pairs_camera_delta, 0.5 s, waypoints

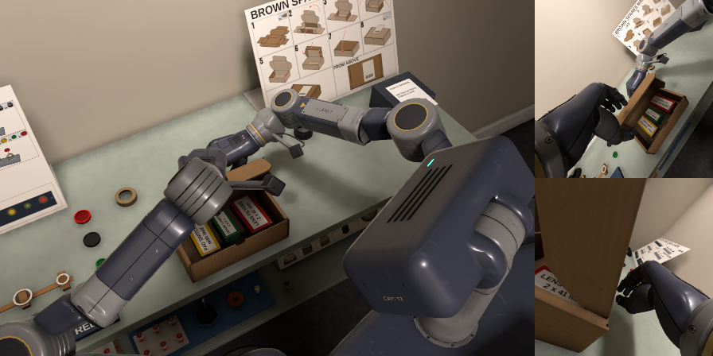R -114 17 1183, -39 75 53, -78 3 -62, 4, tips 15 37 124, 21 57 126, 4 57 125, -13 57 122, -27 59 109. L -89 27 915, -4 52 86, 6 86 -51, 48, tips 15 -16 124, 21 -78 126, 4 -79 126, -13 -79 122, -28 -81 109. Base. Camera 1758, -2 -65 -76

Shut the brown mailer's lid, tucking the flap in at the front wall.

R: position x=+0 y=+0 z=+0 grip=+1 thumb thumb_x=+0 thumb_y=+0 thumb_z=+0 index index_x=+0 index_y=-1 index_z=-1 middle middle_x=+0 middle_y=-1 middle_z=+0 ring ring_x=+0 ring_y=+0 ring_z=+0 little little_x=+0 little_y=+0 little_z=+0 | L: position x=-14 y=-50 z=+47 rotation rx=+2.7 ry=-7.9 rz=-12.9 grip=+1 thumb thumb_x=+0 thumb_y=+0 thumb_z=+0 index index_x=+0 index_y=+0 index_z=+0 middle middle_x=+0 middle_y=+0 middle_z=+0 ring ring_x=+0 ring_y=+0 ring_z=+0 little little_x=-1 little_y=+0 little_z=+0 | base forward=+0 left=+0 turn_left=+0.0
